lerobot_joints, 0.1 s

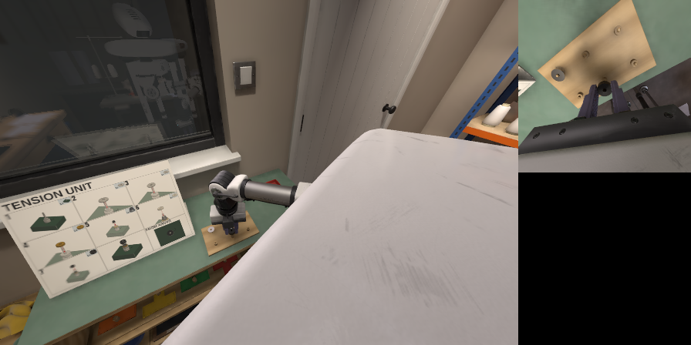R joints 104 97 -96 123 -87 81 -119, 535 -276 52, 0 0 -100, -68 -73 0, 24. Torso joints 606. Base. Camera 226 -66 609, 50 -60 -62, -76 -64 0
{"j1.pos": 104.3, "j2.pos": 97.2, "j3.pos": -95.7, "j4.pos": 123.2, "j5.pos": -87.0, "j6.pos": 81.5, "j7.pos": -118.9, "grip.pos": 21, "t1.pos": 605.7, "forward.pos": 0.0, "left.pos": 0.0, "turn_left.pos": 0.0}

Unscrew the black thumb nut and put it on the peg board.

{"j1.pos": 104.0, "j2.pos": 96.2, "j3.pos": -97.5, "j4.pos": 123.2, "j5.pos": -88.9, "j6.pos": 80.4, "j7.pos": -118.7, "grip.pos": 16, "t1.pos": 605.7, "forward.pos": 0.0, "left.pos": 0.0, "turn_left.pos": 0.0}
